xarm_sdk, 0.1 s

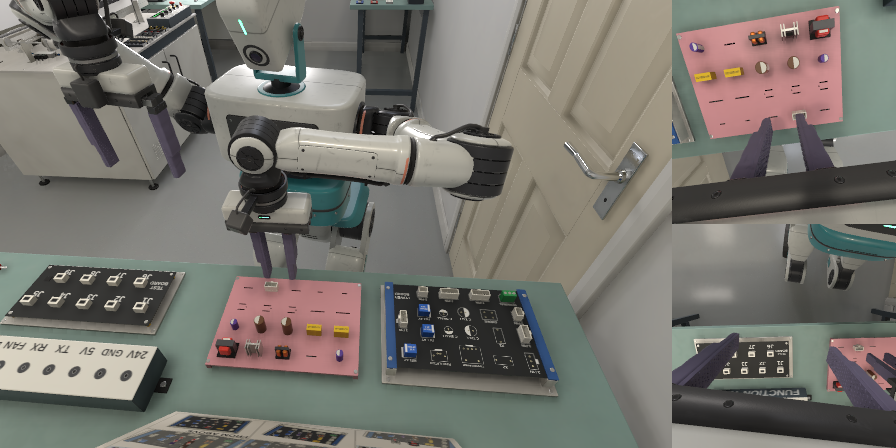R 334 -165 241, 0 0 -100, 0 100 0, 128. L 386 93 84, 0 0 -100, 18 -98 0, 35. Base. Camera 753 302 583, -70 -19 -69, -25 97 -1
right.set_servo_cartesian([333.9, -165.1, 241.4, -179.9, 0.0, -180.0])
right.set_gripper_position(850)
left.set_servo_cartesian([385.8, 93.1, 84.1, -179.9, -0.3, 10.1])
left.set_gripper_position(231)
base.move(0.0, 0.0, 0.0)

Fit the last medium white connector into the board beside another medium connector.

right.set_servo_cartesian([333.9, -165.0, 241.3, -180.0, 0.0, -180.0])
left.set_servo_cartesian([384.4, 69.9, 62.6, -180.3, -0.4, 10.1])
base.move(-0.1, 0.0, 0.0)
